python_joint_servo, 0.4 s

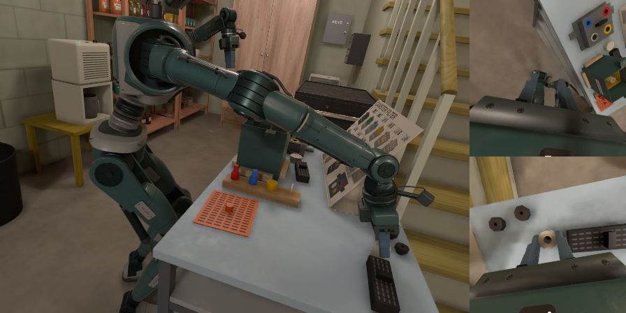R joints 85 55 -114 44 -77 49 16, 571 -593 32, 30 -16 -94, -45 -89 0, 31. L joints 92 75 -58 122 -71 107 66, 351 299 316, 14 -14 -98, 23 -96 17, 39. Torso joints 342. Base. Camera 70 -1006 433, 25 89 -39, 97 -21 13
right.servo_j([1.478, 0.967, -1.983, 0.774, -1.347, 0.859, 0.281])
right.gripper.move(0.031)
left.servo_j([1.611, 1.309, -1.011, 2.128, -1.243, 1.861, 1.148])
left.gripper.move(0.039)
torso.move(0.342)
base.move(0.000, 0.000, 0.000)

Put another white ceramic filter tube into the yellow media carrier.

right.servo_j([1.570, 1.014, -2.007, 0.892, -1.416, 0.905, 0.365])
right.gripper.move(0.025)
